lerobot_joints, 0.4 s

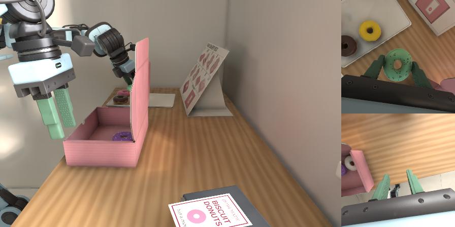R joints 128 56 -91 103 92 -91 49, 529 -314 190, 14 -1 -99, -5 -100 0, 40. L joints 112 40 -86 100 59 -94 96, 594 253 117, 36 27 -89, 61 -79 1, 64. Torso joints 407. Base. Camera 714 -726 368, 2 94 -35, 100 -2 0
{"right_j1.pos": 127.7, "right_j2.pos": 56.5, "right_j3.pos": -91.4, "right_j4.pos": 102.5, "right_j5.pos": 91.7, "right_j6.pos": -90.9, "right_j7.pos": 49.0, "right_grip.pos": 37, "left_j1.pos": 111.6, "left_j2.pos": 40.4, "left_j3.pos": -86.2, "left_j4.pos": 99.7, "left_j5.pos": 59.4, "left_j6.pos": -93.8, "left_j7.pos": 95.9, "left_grip.pos": 58, "t1.pos": 407.4, "forward.pos": 0.0, "left.pos": 0.0, "turn_left.pos": 0.0}

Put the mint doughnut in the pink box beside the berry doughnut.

{"right_j1.pos": 127.4, "right_j2.pos": 56.5, "right_j3.pos": -91.5, "right_j4.pos": 102.5, "right_j5.pos": 91.6, "right_j6.pos": -90.8, "right_j7.pos": 49.0, "right_grip.pos": 37, "left_j1.pos": 111.3, "left_j2.pos": 27.2, "left_j3.pos": -87.1, "left_j4.pos": 98.5, "left_j5.pos": 59.7, "left_j6.pos": -99.4, "left_j7.pos": 107.1, "left_grip.pos": 57, "t1.pos": 408.5, "forward.pos": 0.0, "left.pos": 0.0, "turn_left.pos": 0.0}
